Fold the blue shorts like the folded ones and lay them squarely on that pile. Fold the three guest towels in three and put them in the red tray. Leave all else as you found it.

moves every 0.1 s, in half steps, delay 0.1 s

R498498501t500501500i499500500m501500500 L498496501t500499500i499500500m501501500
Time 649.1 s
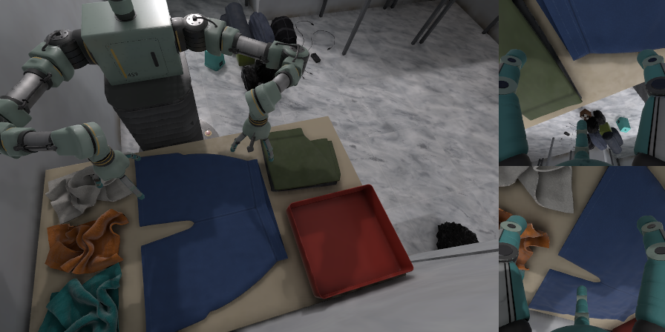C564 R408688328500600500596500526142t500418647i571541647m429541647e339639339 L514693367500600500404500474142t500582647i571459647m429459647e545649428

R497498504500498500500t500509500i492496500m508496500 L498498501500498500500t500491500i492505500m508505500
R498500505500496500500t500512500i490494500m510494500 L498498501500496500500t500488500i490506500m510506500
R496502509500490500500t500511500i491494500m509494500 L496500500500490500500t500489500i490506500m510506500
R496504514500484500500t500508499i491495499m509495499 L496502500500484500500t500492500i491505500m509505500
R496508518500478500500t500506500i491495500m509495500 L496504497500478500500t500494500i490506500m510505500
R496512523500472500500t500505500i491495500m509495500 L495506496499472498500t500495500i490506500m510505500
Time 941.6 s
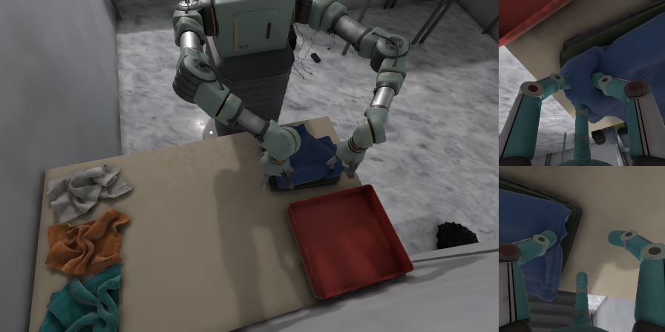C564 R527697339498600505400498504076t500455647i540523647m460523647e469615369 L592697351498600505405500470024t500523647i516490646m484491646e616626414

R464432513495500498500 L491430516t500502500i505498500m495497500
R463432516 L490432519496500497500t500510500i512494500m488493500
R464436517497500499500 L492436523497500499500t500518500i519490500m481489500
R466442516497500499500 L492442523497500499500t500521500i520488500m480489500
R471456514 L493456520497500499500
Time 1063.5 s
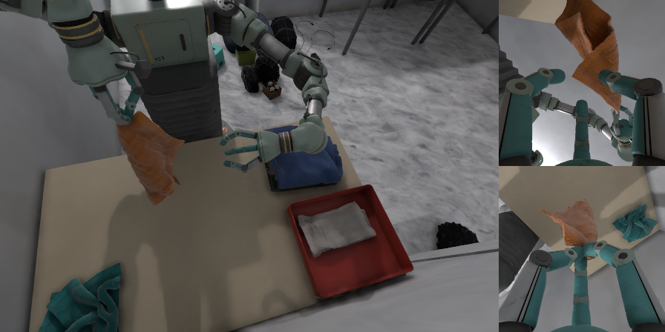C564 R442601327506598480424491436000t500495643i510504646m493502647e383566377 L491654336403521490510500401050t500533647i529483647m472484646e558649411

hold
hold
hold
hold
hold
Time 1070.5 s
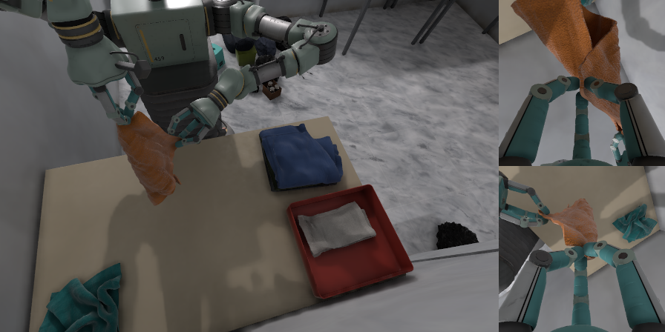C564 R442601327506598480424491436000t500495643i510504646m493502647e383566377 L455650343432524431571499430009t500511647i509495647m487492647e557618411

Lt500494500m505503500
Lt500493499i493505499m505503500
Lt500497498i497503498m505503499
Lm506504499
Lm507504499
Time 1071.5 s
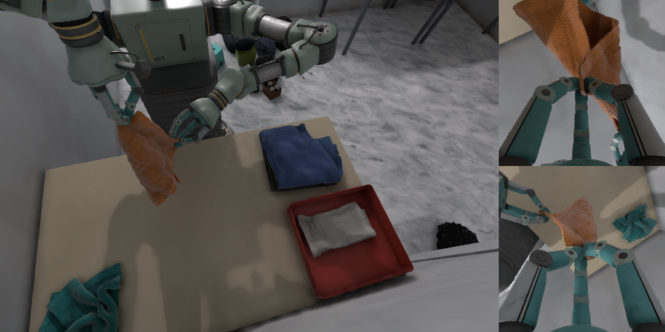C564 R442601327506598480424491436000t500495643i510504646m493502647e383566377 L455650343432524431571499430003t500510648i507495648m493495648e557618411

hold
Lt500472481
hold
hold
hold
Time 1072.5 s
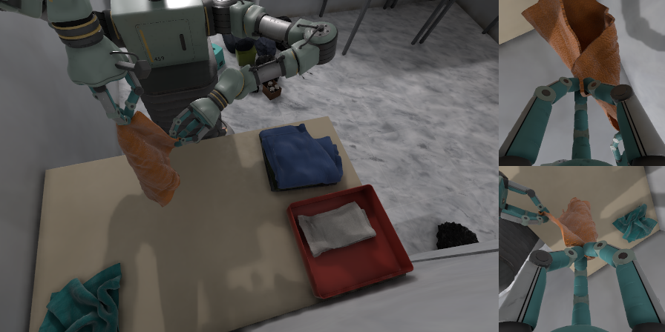C564 R442601327506598480424491436000t500495643i510504646m493502647e383566377 L455650343432524431571499430002t500509647i507495648m493495648e557618411

hold
hold
hold
hold
hold
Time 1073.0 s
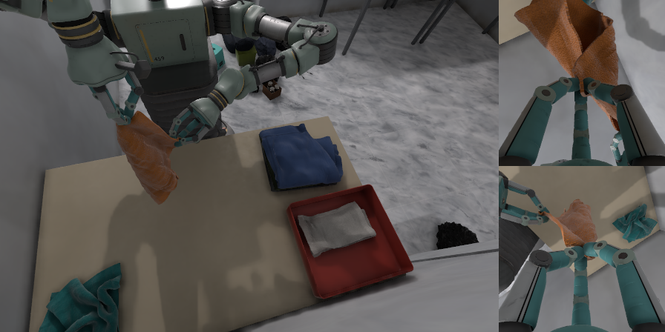C564 R442601327506598480424491436000t500495643i510504646m493502647e383566377 L455650343432524431571499430002t500509647i507495648m493495648e557618411

hold
hold
hold
hold
hold
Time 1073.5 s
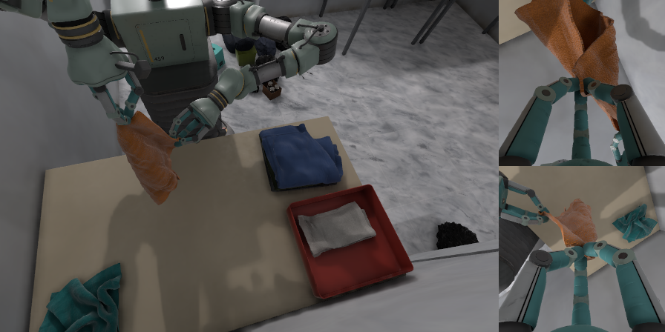C564 R442601327506598480424491436000t500495643i510504646m493502647e383566377 L455650343432524431571499430002t500509647i507495648m493495648e557618411

hold
hold
hold
hold
hold
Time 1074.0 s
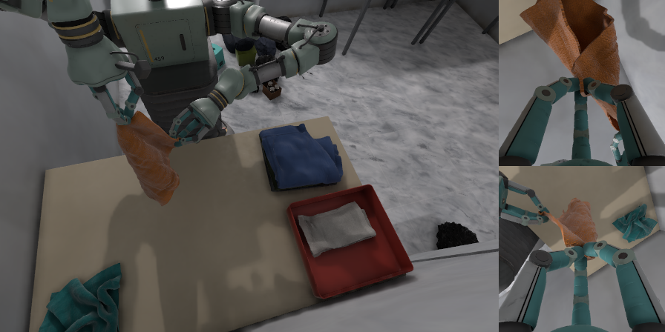C564 R442601327506598480424491436000t500495643i510504646m493502647e383566377 L455650343432524431571499430002t500509647i507495648m493495648e557618411

hold
hold
hold
hold
L501496502
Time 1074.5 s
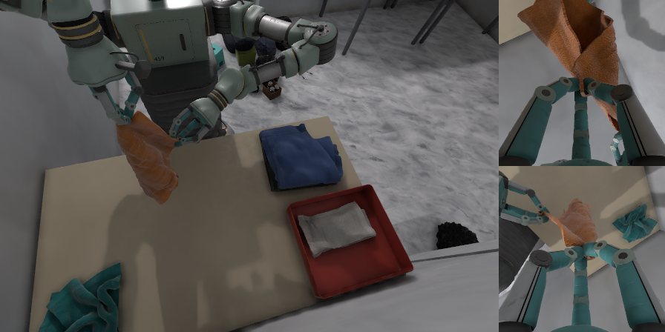C564 R442601327506598480424491436000t500495643i510504646m493502647e383566377 L455650343432524431571499430002t500509647i507495648m493495648e557618411

R498498501498498501500 L504494503
R498498501496498500500 L512490500503502496500
R500500500495498498500 L519486501503504494500
R500500500492498498500 L527482499503506489500
R501500497490496499500 L530478500505508488500
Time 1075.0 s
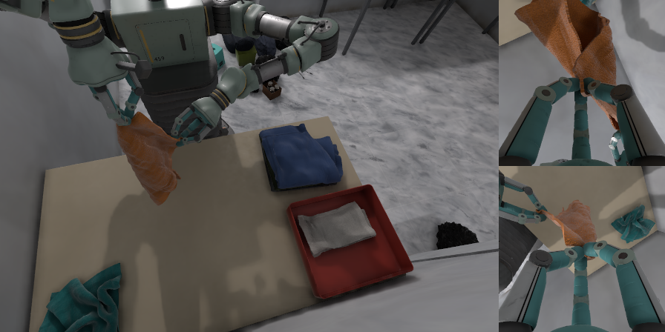C564 R442601327506597478424490435000t500495643i510504646m493502647e382566377 L457649343432526432570499429002t500509647i507495648m493495648e558615413

R500500496490496499500 L533476498507510487500
R500502496490496499500 L535474497507510487500
R500502496489498497500 L534472495504508482500
R500504496489496497500 L531470494504508477500
R499504494487496498500 L528468494504506470500
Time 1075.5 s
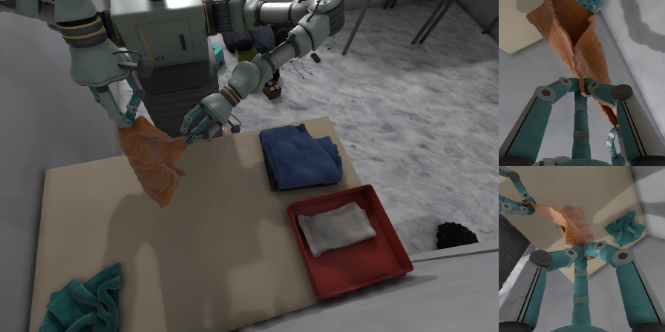C564 R443602325508596472426486434000t500495643i510504646m493502647e380567376 L464645342430535438565495424002t500509647i507495648m493495648e557600421

R496504493487498498500 L528468494501504465500
R497504495487498498500 L528466494502504462500
R497504495486498496500 L527466492500504462500
R500504496487498498500 L526466493501504465500e430422518
R498504496489498497500 L523470492501504468500m532520470e451450511
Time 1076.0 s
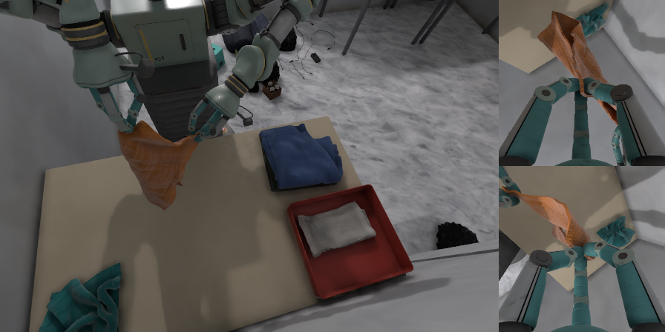C564 R443603323510592463427481434000t500495643i510504646m493502646e376567376 L472639340439553441559481421002t500509647i507495648m493495648e543575427

R500504496490498499500 L523472492502502470500e464466508
R502504495489496497500 L525472491501502468500e464470506
R502506495487496498500 L525468491501504463500e459470504
R499506494487498498500 L524464489500504462500e456470503
R497506495487498498500 L521462489500504462500e454472500
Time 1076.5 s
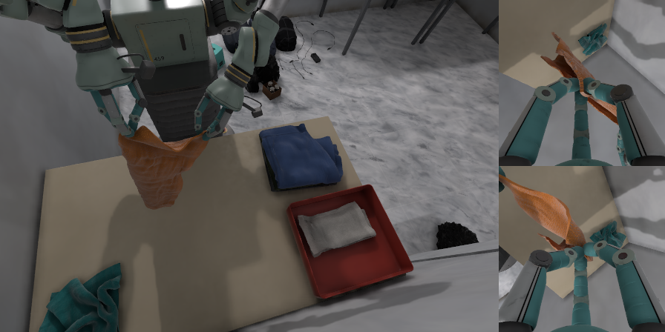C564 R443605321512589456428477435000t500495643i510504646m493502646e372568375 L477633338451566443551469420002t500509647i507494648m493495648e533565431

R497506495487498498500 L519462489499502464500e454474500
R500506496486498496500 L519462489497498465500e457476501
R500506496487498498500 L518462490495494466500e458476502
R502506495487498498500 L518462490493492470500e458478502
R502506495487498498500 L516462491493492470500e458480502
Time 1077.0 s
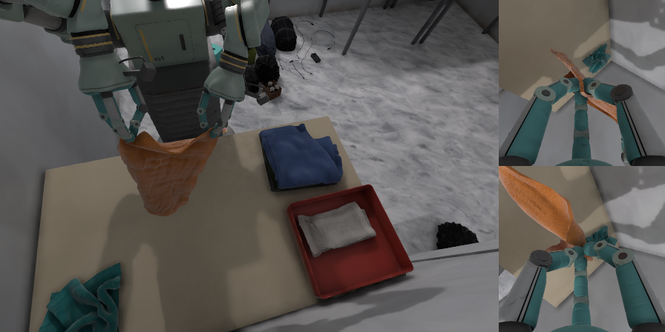C564 R443607319515583447428472436000t500495643i510504646m493502646e369569375 L483625335472577442539454420002t500509647i506494648m493495648e523559433

R500506496489498497500 L516462491494492472500e458482502
R500506496489498497500 L515460490494492472500e459484500
R500506496489498497500 L515460490492492473500e458484498
R502508495487498498500 L514460488491492471500e458486498
R500508496487498498500 L513460491491492471500e459488495
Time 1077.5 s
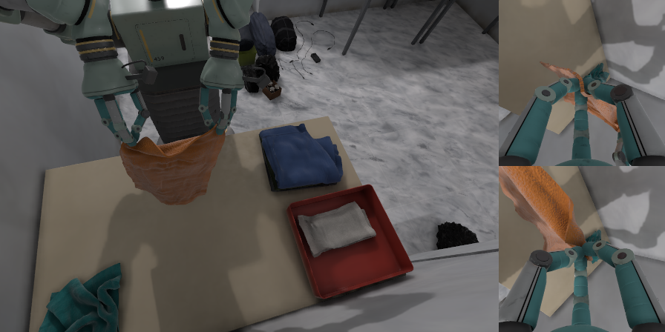C564 R444609317517578440429468438000t500495643i510503645m493502647e367571374 L488617332493577437532442425002t500509647i506494648m493495648e514554434

R500508496488498500500 L510460490493492470500e462492493
R500506496490500499500e497502499 L511460492495492473500e467494490
R500506496490500499500 L509466491494492476500e472496490
R501502497 L508472493495494482500e479498491
R500502500495498498500 L504480498495496487500e488500491
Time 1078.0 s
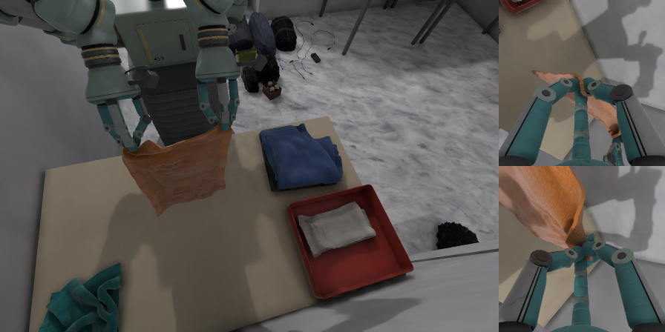C564 R444611315519572434429463440000t500495643i510502645m493502647e365571373 L491609329513573433523432430001t500509647i506494648m493495648e506552434

R500500500497500499500 L503486501e497502490
L501492502e500504491
Le500504491
hold
hold
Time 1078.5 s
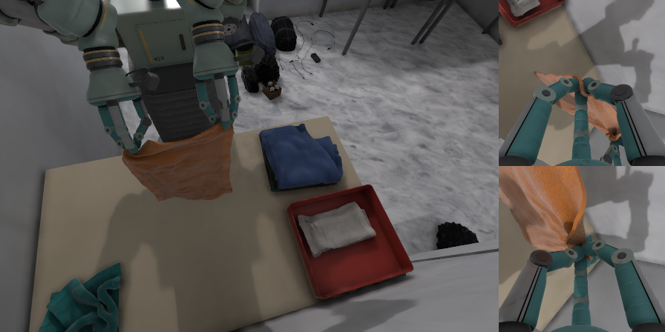C564 R444611315519571432429462441000t500495643i510502645m493502647e365572373 L491606328519571432520429432001t500509647i506494648m493495648e504551434

hold
hold
hold
R502496504 L502498504
hold
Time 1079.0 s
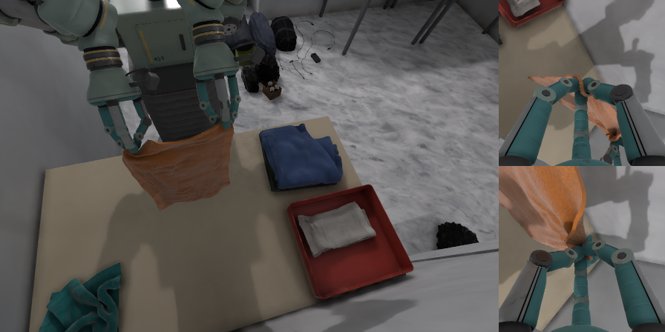C564 R444611315519571432429462441000t500495643i510502645m493502647e365571373 L492606328519571432520429432001t500509647i506494648m493495648e504551434

hold
hold
hold
hold
hold
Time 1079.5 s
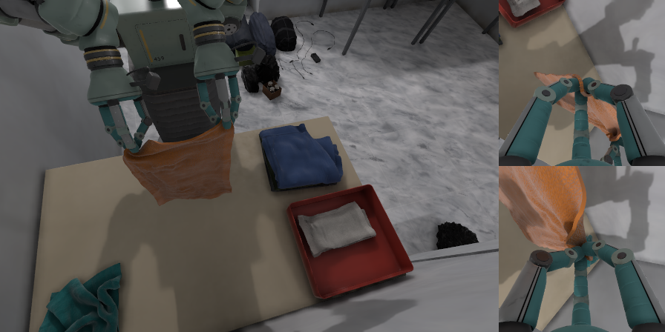C564 R444611315519571432429462441000t500495643i510502645m493502647e365571373 L492606328519571432520429432001t500509647i506494648m493495648e505551434

hold
hold
hold
hold
hold
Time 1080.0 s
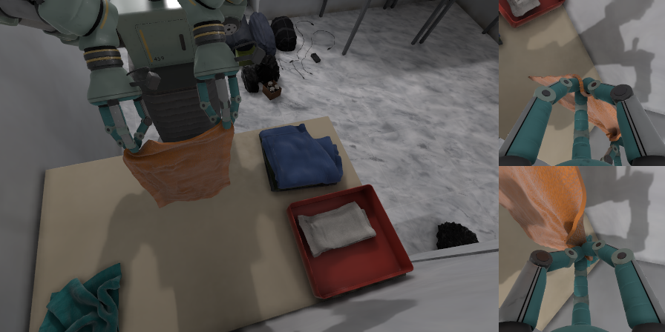C564 R444611315519571432429462441000t500495643i510502645m493502647e365571373 L492606328519571432520429432001t500509647i506494648m493495648e505551434

hold
hold
hold
hold
hold
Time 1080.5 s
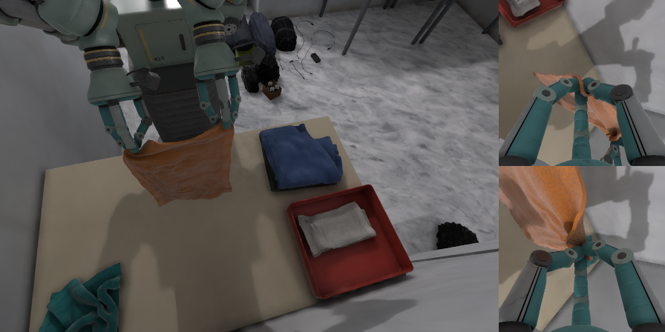C564 R444611315519571432429462441000t500495643i510502645m493502647e365571373 L492606328519571432520429432001t500509647i506494648m493495648e505551434

hold
hold
hold
hold
hold
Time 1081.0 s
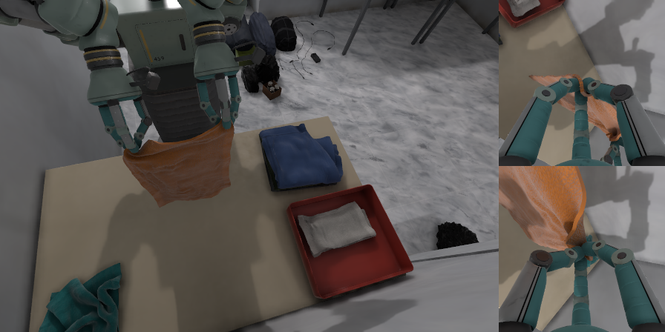C564 R444611315519571432429462441000t500495643i510502645m493502647e365571373 L492606328519571432520429432001t500509647i506494648m493495648e505551434

hold
hold
hold
hold
hold
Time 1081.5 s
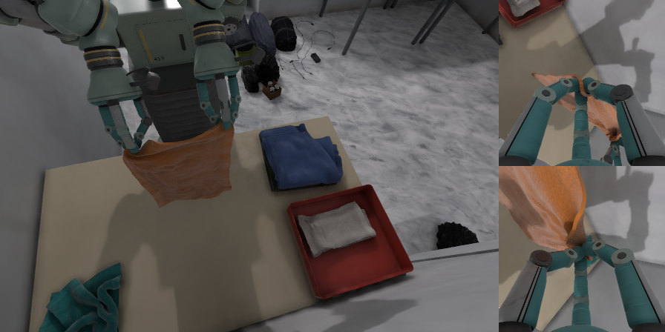C564 R444611315519571432429462441000t500495643i510502645m493502647e365571373 L492606328519571432520429432001t500509647i506494648m493495648e505551434

hold
hold
hold
hold
hold
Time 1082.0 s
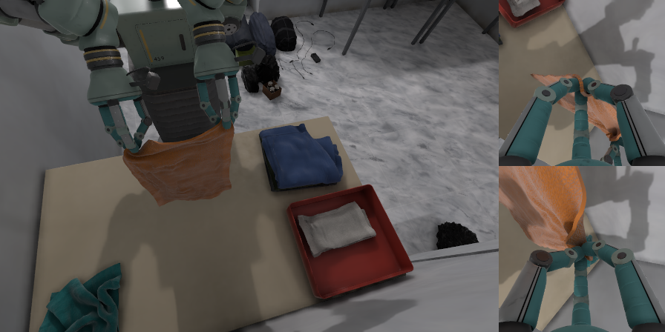C564 R444611315519571432429462441000t500495643i510502645m493502647e365571373 L492606328519571432520429432001t500509647i506494648m493495648e505551434

hold
hold
hold
R501498497497500499500 L501498497499500498500e504506486
R504498491496500500500 L504498491496500497500e508508482
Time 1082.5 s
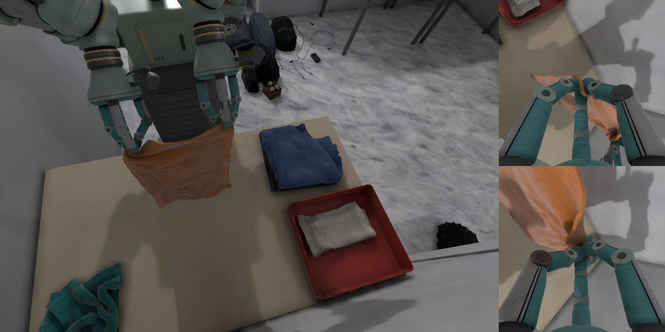C564 R444611315519571432429462441000t500495643i510502645m493502647e365571373 L492606328519571432520429432001t500509647i506494648m493495648e505551434

R508498477492500498500 L508498477494500497500e515514474
R513498466489500497500 L513500466489500497500e520520466
R516500450485500494500 L516502450484500495500e525528454
R519502439481500494500 L519502439481500494500e530534447
R522502431478500494500i473489478 L522502431478500494500e531540440
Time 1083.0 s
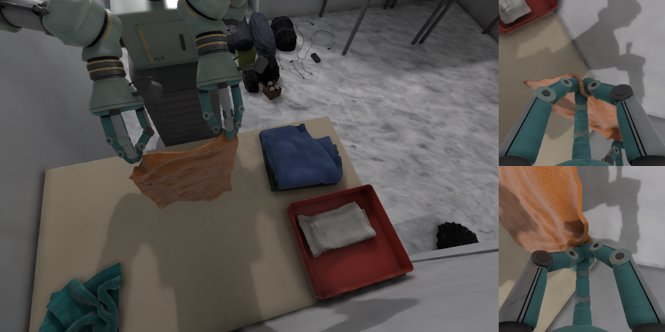C564 R447611307521565427428460444000t500497642i507500644m496505646e367573371 L494607321521565427518424437001t500509647i506494648m493495648e508554429

R525502429478500494500t500517489m529481473 L523502429478500494500e535544438
R524502430478500494500t500494505i499504503m501497501 L524502430477500492500e533548439
R515500453484500495500t500496505i498503503 L515500453484500495500e523536455
Rt500497504i496502502
R502496499t500501501i494500499m504497498
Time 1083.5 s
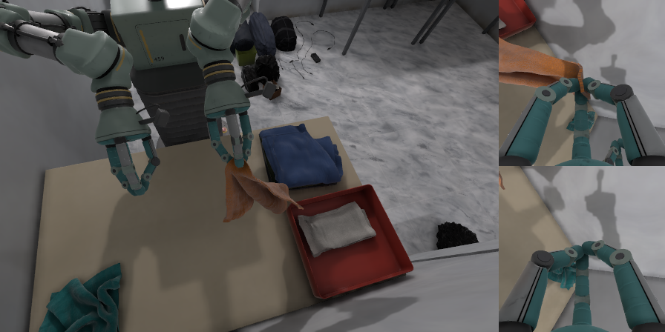C564 R451612292523553418426455450001t500494646i510503648m493505649e371579365 L499608305523553419514415449001t500509647i506494648m493495648e515563417

Rt500508496i485493491m516490490
R498496505t500503499i492497496m508495495 L498496505
hold
Rt500502499
Ri494497496
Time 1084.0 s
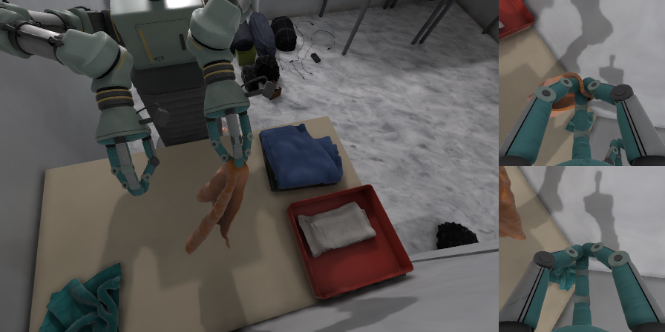C564 R451612292523552418426455450000t500494647i508504648m494504648e372579365 L499607306523553418514415449001t500509647i506494648m493495648e515563417

Rt500502498
Ri494498497m507496496
Ri494498497
Rt500502499
L499496503
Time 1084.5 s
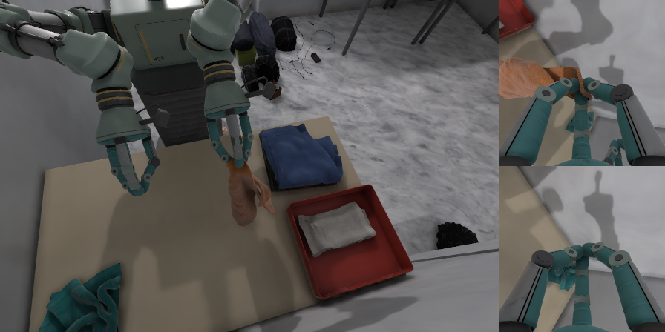C564 R451612292523552418426455450000t500494646i508504647m494504648e372579365 L499607306523553418514415449001t500509647i506494648m493495648e515563417

hold
Rm506497496
hold
Rt500501499
hold
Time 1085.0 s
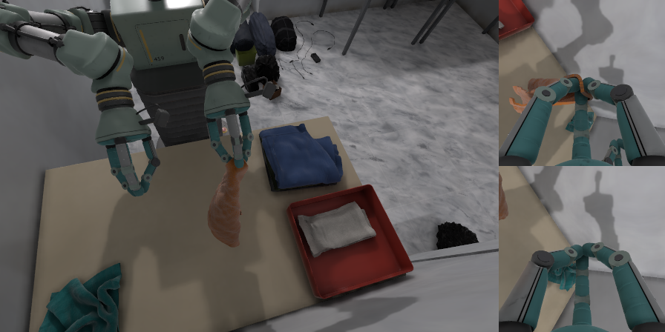C564 R451612292523552418426455450000t500494646i508504647m494504648e372579365 L499607306523553418514415449001t500509647i506494648m493495648e515563417

hold
hold
hold
hold
hold
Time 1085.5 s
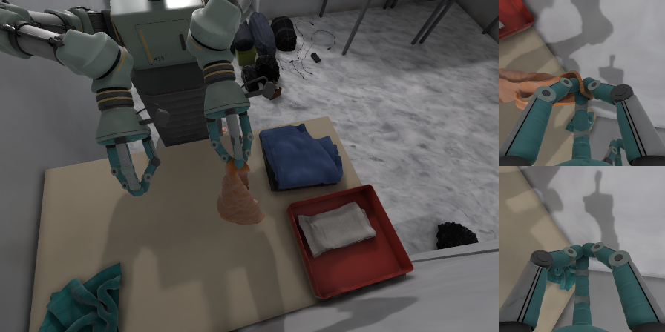C564 R451612292523552418426455450000t500494645i508504647m494504648e372579365 L499607306523553418514415449001t500509647i506494648m493495648e515563417

hold
hold
hold
hold
hold
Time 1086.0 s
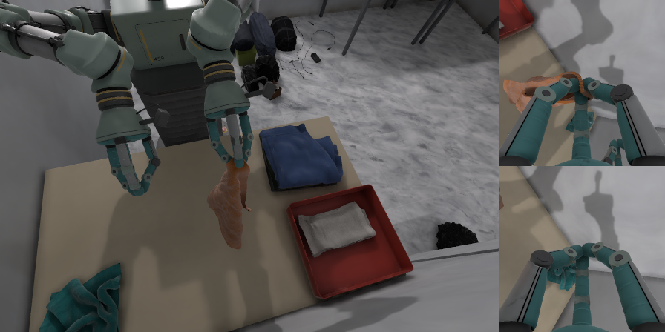C564 R451612292523552418426455450000t500494645i508504647m494504648e372579365 L499607306523553418514415449001t500509647i506494648m493495648e515563417

hold
hold
Rt500501499m506498497
hold
hold
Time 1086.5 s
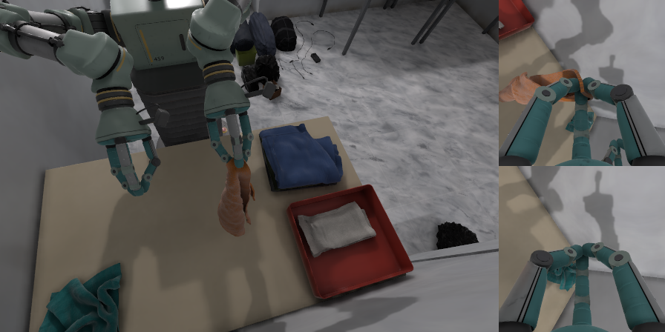C564 R451612292523552418426455450000t500493645i508504647m494504648e372579365 L499607306523553418514415449001t500509647i506494648m493495648e515563417

hold
hold
hold
hold
hold
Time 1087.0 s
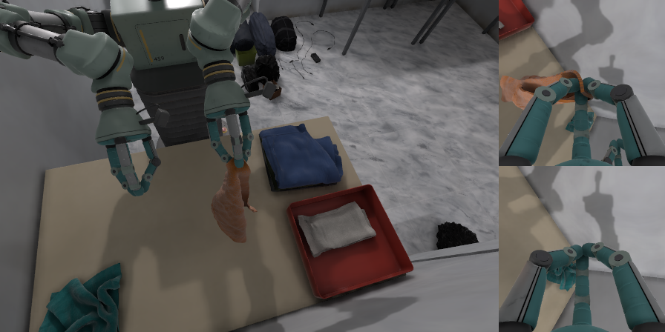C564 R451612292523552418426455450000t500493645i508504647m494504648e372579365 L499607306523553418514415449001t500509647i506494648m493495648e515563417

hold
hold
hold
hold
hold
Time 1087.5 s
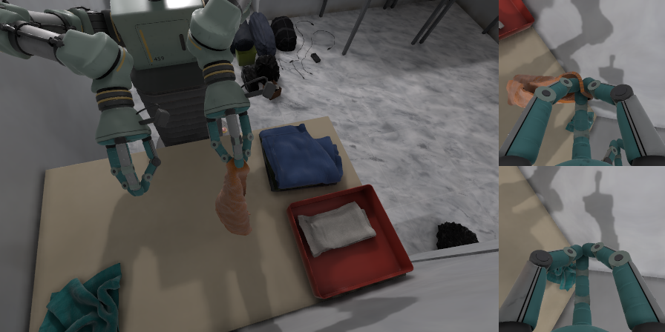C564 R451612292523552418426455450000t500493645i508504647m494504648e372579365 L499607306523553418514415449001t500509647i506494648m493495648e515563417

hold
hold
hold
hold
hold
